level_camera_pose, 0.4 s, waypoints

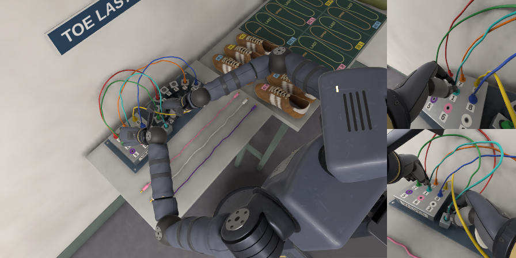R -149 957 523, -29 91 -30, -81 -6 59, 0, tips 16 42 124, 16 57 127, 6 44 70, -10 41 62, -21 40 56. L -293 954 474, -17 87 45, 99 16 7, 0, tips 16 -38 125, 17 -54 126, 6 -44 67, -10 -42 59, -21 -41 54. Base. Camera 1056, -3 89 45, 100 3 0
R463739381471591470419494559000t500500500i500500500m500500500r500500500l500500500 L427739369483587545599516507000t500500500i500500500m500500500r500500500l500500500 B500500500

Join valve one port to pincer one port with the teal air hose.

R467731385472592471419494559005t499491500i499504498m500500504r500499504l500499504 L428736365483588544599516506005t499507500i498492499m500500506r500501506l500501504
